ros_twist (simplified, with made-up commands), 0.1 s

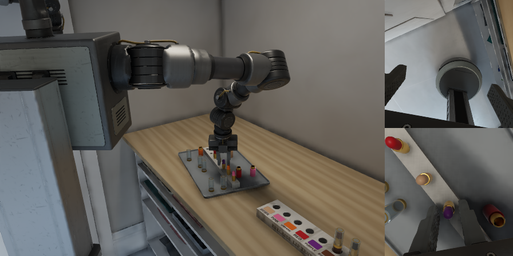R 432 -436 56, 17 -1 -99, -1 -100 0, 27. L 579 257 435, 0 0 -100, 0 -100 0, 110. Camera -713 -467 675, 92 12 -38, 11 -99 -5

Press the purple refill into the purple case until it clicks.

right_twist: {linear: {x: 0.002, y: -0.001, z: -0.010}, angular: {x: 0.00, y: 0.00, z: 0.00}}
right_gripper: {position: 0.027}
left_twist: {linear: {x: 0.000, y: 0.000, z: 0.000}, angular: {x: 0.00, y: 0.00, z: 0.00}}
left_gripper: {position: 0.110}
